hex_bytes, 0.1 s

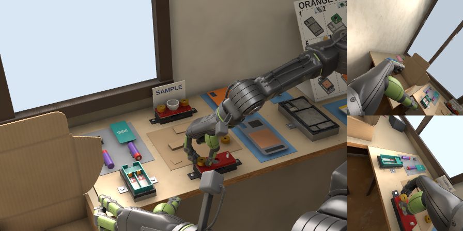R 33 856 1082, -1 100 -1, -90 0 44, 17, tips 15 30 124, 23 62 125, 5 62 125, -10 41 56, -22 41 51. L -81 611 666, -12 38 91, 99 9 9, 96, tips 15 12 123, 21 -106 124, 4 -106 125, -13 -107 122, -28 -104 102. Base. Camera 900, -2 56 83, 100 4 0

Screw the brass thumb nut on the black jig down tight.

7FC8068017EF80AA96F8C8008008008017F37FF800800800800800800800800800800800800800800800000800800800800800800800800800800800800800800800800800800
